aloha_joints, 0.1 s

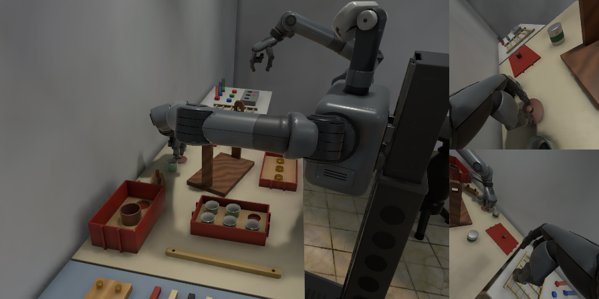R joints 141 121 -118 113 112 -74 -10, 481 -420 305, 0 -1 -100, 88 48 -1, 28, tips 17 15 123, 26 76 125, 6 43 74, -13 40 67. L joints 86 42 -89 81 114 -41 -29, 636 -4 32, 0 0 -100, -27 96 0, 9, tips 17 -28 124, 25 -64 125, 6 -44 75, -13 -40 67. Torso joints 521. Base. Camera -6 925 636, 38 -80 -46, -89 -45 4
[1.497, 0.739, -1.552, 1.419, 1.990, -0.708, -0.513, 0.10, 0.017, -0.028, 0.124, 0.025, -0.064, 0.125, 0.006, -0.044, 0.075, -0.013, -0.040, 0.067, 2.456, 2.117, -2.056, 1.977, 1.957, -1.286, -0.175, 0.29, 0.017, 0.015, 0.123, 0.026, 0.076, 0.125, 0.006, 0.043, 0.074, -0.013, 0.040, 0.067, 0.521, 0.000, 0.000, 0.000]

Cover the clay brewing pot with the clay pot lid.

[1.487, 0.732, -1.553, 1.414, 1.984, -0.701, -0.516, 0.02, 0.017, -0.034, 0.124, 0.025, -0.058, 0.125, 0.006, -0.044, 0.076, -0.013, -0.040, 0.067, 2.456, 2.118, -2.056, 1.977, 1.957, -1.286, -0.175, 0.29, 0.016, 0.015, 0.123, 0.026, 0.076, 0.125, 0.006, 0.043, 0.075, -0.013, 0.040, 0.066, 0.521, 0.000, 0.000, 0.000]
